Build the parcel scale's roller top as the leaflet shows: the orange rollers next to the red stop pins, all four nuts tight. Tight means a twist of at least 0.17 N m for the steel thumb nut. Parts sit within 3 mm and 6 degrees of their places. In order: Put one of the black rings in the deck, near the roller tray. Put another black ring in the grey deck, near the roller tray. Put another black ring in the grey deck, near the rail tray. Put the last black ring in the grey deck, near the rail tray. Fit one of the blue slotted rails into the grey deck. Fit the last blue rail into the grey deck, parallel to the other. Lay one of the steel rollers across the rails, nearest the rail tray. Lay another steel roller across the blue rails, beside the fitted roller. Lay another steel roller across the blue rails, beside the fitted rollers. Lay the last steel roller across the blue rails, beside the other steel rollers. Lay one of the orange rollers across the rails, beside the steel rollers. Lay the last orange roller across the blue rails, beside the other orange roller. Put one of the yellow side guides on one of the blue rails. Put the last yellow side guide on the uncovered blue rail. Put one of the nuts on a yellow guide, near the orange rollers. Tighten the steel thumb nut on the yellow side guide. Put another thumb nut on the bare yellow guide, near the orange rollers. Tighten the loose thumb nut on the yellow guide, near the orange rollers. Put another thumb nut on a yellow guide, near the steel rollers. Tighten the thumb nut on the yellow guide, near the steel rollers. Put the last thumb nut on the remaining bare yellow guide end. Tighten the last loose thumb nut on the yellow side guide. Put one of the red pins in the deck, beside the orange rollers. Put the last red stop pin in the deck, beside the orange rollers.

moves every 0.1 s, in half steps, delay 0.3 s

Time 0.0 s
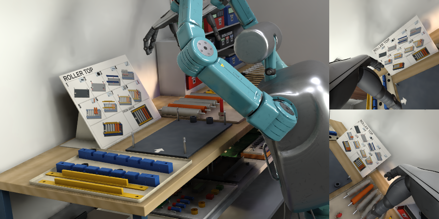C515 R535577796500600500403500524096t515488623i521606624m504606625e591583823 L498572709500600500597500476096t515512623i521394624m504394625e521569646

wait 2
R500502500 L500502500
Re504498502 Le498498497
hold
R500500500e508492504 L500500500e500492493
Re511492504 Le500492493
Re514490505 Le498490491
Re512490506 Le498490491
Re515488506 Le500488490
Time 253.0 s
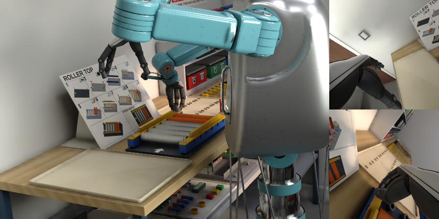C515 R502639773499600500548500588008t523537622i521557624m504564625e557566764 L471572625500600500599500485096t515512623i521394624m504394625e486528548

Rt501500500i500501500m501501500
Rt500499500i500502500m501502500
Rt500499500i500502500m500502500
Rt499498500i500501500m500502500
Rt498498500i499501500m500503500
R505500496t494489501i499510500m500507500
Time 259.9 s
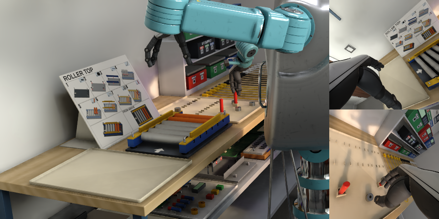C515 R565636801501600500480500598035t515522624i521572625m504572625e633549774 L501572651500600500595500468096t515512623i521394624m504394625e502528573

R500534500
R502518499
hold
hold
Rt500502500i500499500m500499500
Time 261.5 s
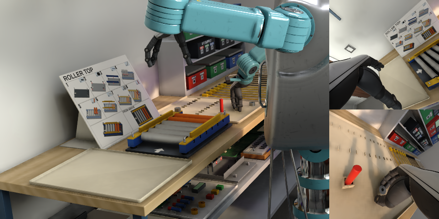C515 R565651801500600500480500598033t515523624i521571625m504571625e630559773 L501572651500600500595500468096t515512623i521394624m504394625e502528573

Re520530487
Ri500499500e521536484
Re523542480
Re524556472
Re523564465
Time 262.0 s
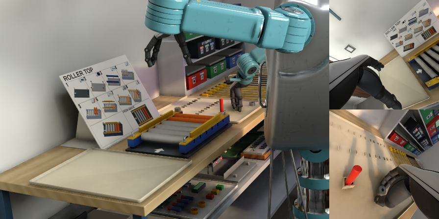C515 R565651801500600500480500598034t515523624i521572625m504571625e634567770 L501572651500600500595500468096t515512623i521394624m504394625e502528573

Re521570459
Re515574453
Re508576448
Re500574444
Re494572442
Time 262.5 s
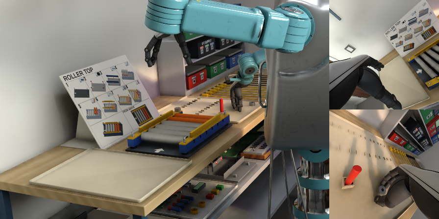C515 R566651801500600500480500598033t515522624i521571625m504571625e639579763 L501572651500600500595500468096t515512623i521394624m504394625e502528573

Re484570439
Ri500501500e476568438
Re478550451
hold
hold
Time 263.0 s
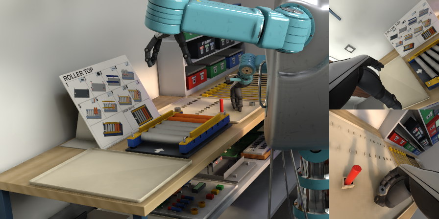C515 R566651801500600500480500598033t515522624i521571625m504571625e637602745 L501572651500600500595500468096t515512623i521394624m504394625e502528573

Rt500501500i500499500m500498500
R498498501t500505500i500496500m500495500
R500482500
R500464500500498500500t500504500i500496500m500495500
R500452500500488500500t500504500i500496500m500495500
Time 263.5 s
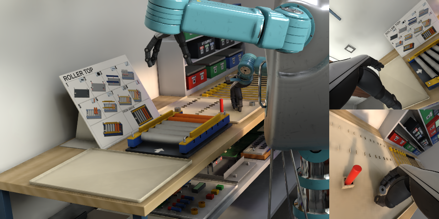C515 R566651801500600500480500598033t515523624i521571625m504570625e636605743 L501572651500600500595500468096t515512623i521394624m504394625e502528573

R500446500500474500500i500496500m500495500
R500450500500454500500t500504500i500496500m500495500
R499458498500438500500t500504500i500496500m500495500
R499462496500432500500t500504500i500495500m500495500
R498462494500430500500t500504500i500495500m500495500
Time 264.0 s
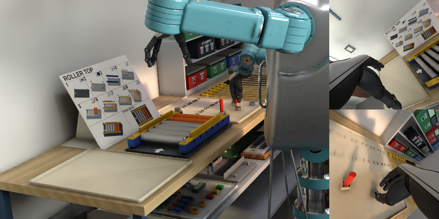C515 R565641801500600500467500595018t516530624i521564625m504562625e639601746 L501572651500600500595500468096t515512623i521394624m504394625e502528573

R496464491500430500500t499504500i500495500m500495500
R495468486498430501500t499504500i500495500m500495500
R494472479498430501500t500504500i500495500m500496500
R492474476498430501500t500504500i500495500
R491480472500430500500t500504500i500496500
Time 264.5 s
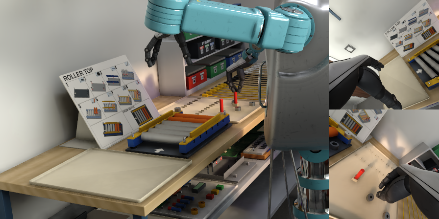C515 R565631799501600501418500558005t515536624i521557625m504554626e649587753 L501572651500600500595500468096t515512623i521394624m504394625e502528573

R489484468500430500500t500505500
R489490466500430500500t500505498i500496498m500498499
R488492464500430500500t501509496i499492497m500496498
R488496464500430500500
R486498465500430500500t501503499i500497499m500499500
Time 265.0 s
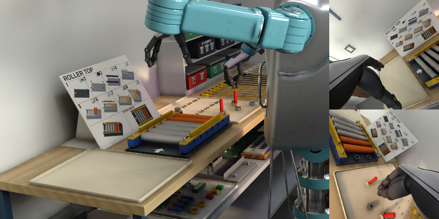C515 R562625792500600501400500498000t515541625i521552626m504551626e649578759 L501572651500600500595500468096t515512623i521394624m504394625e502528573

R488500464499428498500i500497499
R488500464499428498500
R489500466500430500500t501503499
R489500466498430501500i500497499
R489500466500430500500
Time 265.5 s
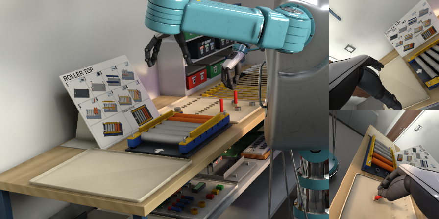C515 R559624782500600500422501438000t515541624i521551626m504549625e640573766 L501572651500600500595500468096t515512623i521394624m504394625e502528573

R488500464500430500500
R488500464500430500500
R487500463500430500500
R485500464500432500500e436520496
R486500465500432500500e441500502
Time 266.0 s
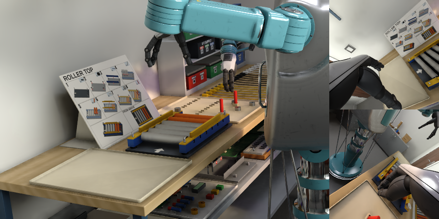C515 R556624773500600500474500403000t515541624i522551626m504549625e625573770 L501572651500600500595500468096t515512623i521394624m504394625e502528573

R488500464500430500500e446486506
R488500464500430500500e448484504
R488500464502430499500e448482502
R488500464502430499500e450482500
R489502463500432500500e452480499
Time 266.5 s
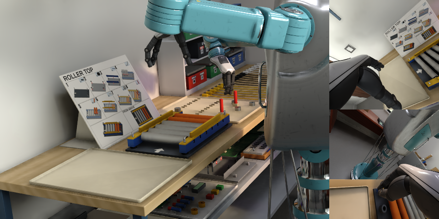C515 R552624762499600500543500410000t515541624i522551626m504549625e607575770 L501572651500600500595500468096t515512623i521394624m504394625e502528573

R488504464499432498500e455480497
R489504466499430498500e451478495
R489508466500434500500e454476495
R490516470500452500500e466482495
R493522478500474500500e476492495
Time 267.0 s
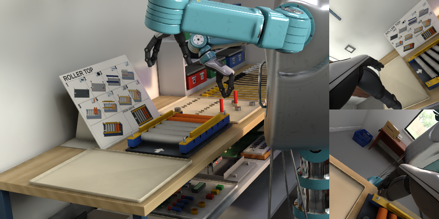C515 R550625754500600500585500448000t515541624i522551626m504549625e596571770 L501572651500600500595500468096t515512623i521394624m504394625e502528573

R497516490500490500500e488498497
hold
hold
hold
R504482509500516500500t500501500i500500499m500502500e510484507
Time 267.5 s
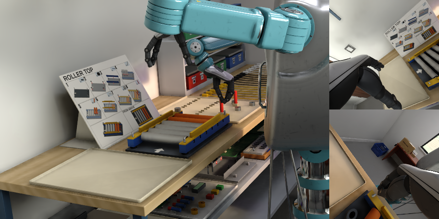C515 R548629749500600500597500476000t515541624i522551626m504549625e588567769 L501572651500600500595500468096t515512623i521394624m504394625e502528573

R509468521500534500500t500493501i500508501m500508501e522470516
R513474537500552500500t500484501i500515502m499521503e537470519
R519490551500566500500t500483500i499515500m500516500
R519498558500572500500i499514499m500512499
R522502559500572500500i500508499
R520502560500572500500
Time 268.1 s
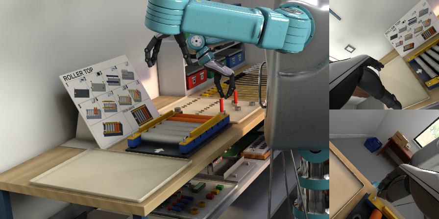C515 R549624753500600500590500456010t515534625i522558626m504559627e592563771 L501572651500600500595500468096t515512623i521394624m504394625e502528573

R520504560500572500500
R519504558498572501500
R522504559498572501500
R522502559500572500500
R522504559502572499500
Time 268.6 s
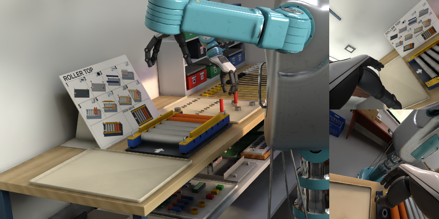C515 R555624770501600500537500407033t515523624i521571626m504571626e609559775 L501572651500600500595500468096t515512623i521394624m504394625e502528573

R519504558501572502500
R519504558501572502500
R521506557500572500500
R521510557500572500500
R521518554500572500500
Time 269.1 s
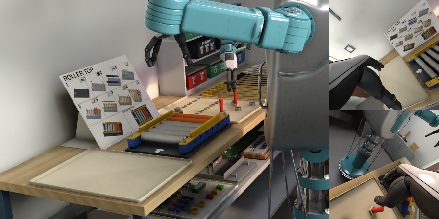C515 R560625783500600500478500402034t515523624i521571626m504571626e619556775 L501572651500600500595500468096t515512623i521394624m504394625e502528573

R519526548501568502500
R513536533501552502500
R506540518500532500500
R503530508500514500500
hold
